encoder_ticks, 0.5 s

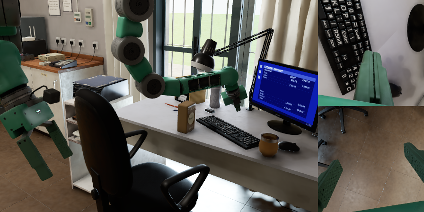R joints 23 -54 32 141 160 121 -98, 280 -257 1012, 43 22 -88, 63 -77 12, 104. L joints 66 -10 29 77 7 -77 -85, 177 771 838, -1 56 -83, 69 60 40, 0. Torso joints 355. Camera 819 -517 1332, -64 70 -32, 73 68 1
2305,1430,2408,3651,3871,3423,929,104,2799,1933,2380,2922,2125,1172,1075,0,355

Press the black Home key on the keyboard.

2305,1430,2407,3651,3872,3423,930,104,2827,1973,2329,2858,2171,1304,855,0,355
